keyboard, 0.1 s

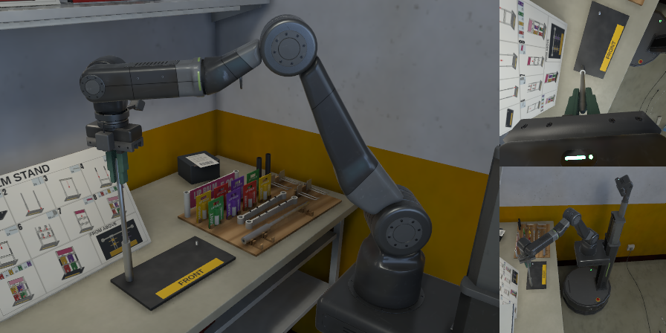R -284 423 948, 0 100 0, 94 0 -33, 11. Base. Camera 708, 0 38 92, 100 -1 0

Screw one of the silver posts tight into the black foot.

> e12 x11
